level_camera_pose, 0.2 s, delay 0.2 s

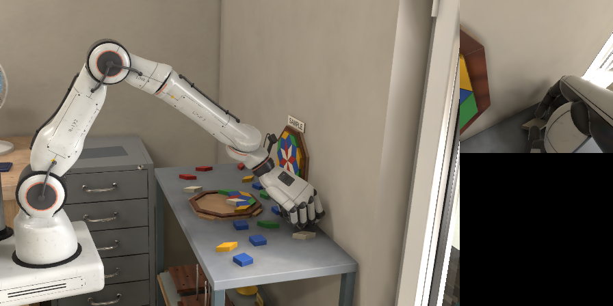R 220 610 1384, 21 94 28, 80 0 -60, 6, tips 24 47 155, 25 87 157, 9 61 106, -14 57 94, -31 56 84. Base. Camera 618, 1 28 96, 100 -3 0
R555652596521594528580500440006t500500500i500500500m500500500r500500500l500500500 B500500500

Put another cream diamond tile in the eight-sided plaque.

R555652596521594528580500440005t501499498i501495497m500500495r500500496l501501496
